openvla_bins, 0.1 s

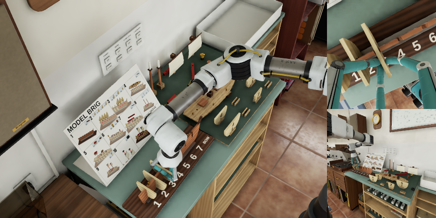R 16 241 1357, -3 52 85, 100 7 -1, 7, tips 0 -9 198, 12 8 200, -7 1 199. Base. Camera 2112, -6 -64 -76

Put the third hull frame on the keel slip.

128 128 128 128 128 128 16 128 128 128 128 128 128 128 128 128 128 128 128
